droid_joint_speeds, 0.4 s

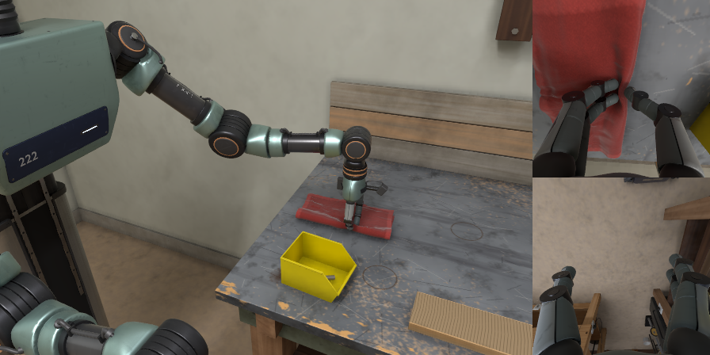R joints 25 0 83 0 -108 -90, 544 -237 828, 0 0 -100, 0 100 0, 126, tips 0 -75 146, 12 74 147, -12 74 147. L joints 34 24 58 20 -93 81, 568 449 805, 1 0 -100, 7 -100 0, 7, tips 0 13 145, 12 -12 147, -12 -11 147. Torso joints 725. Camera 800 -453 1478, -41 76 -50, 89 45 -4

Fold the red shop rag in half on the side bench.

[0.00, 0.00, 0.00, 0.00, 0.00, 0.00, 0.00, 0.000, 0.000, 0.000, 0.000, 0.000, 0.000, 0.000, 0.000, 0.000, -0.02, -0.02, 0.03, -0.01, -0.01, 0.02, 1.00, 0.000, -0.010, 0.000, 0.000, 0.016, 0.001, 0.000, 0.016, -0.001, 0.000]
